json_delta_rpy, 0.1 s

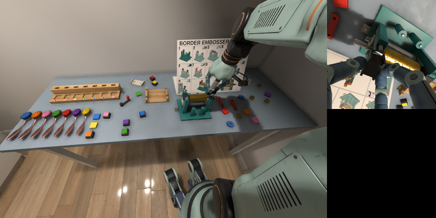R 364 -151 157, 13 4 -99, 26 96 7, 14, tips 0 -33 146, 6 2 146, -6 2 147. Base. Camera 76 185 507, 57 -20 -80, -34 -94 0

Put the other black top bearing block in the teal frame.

{"arm": {"position": {"x": 0.9, "y": -0.3, "z": -2.1}, "grip": 0.00}}
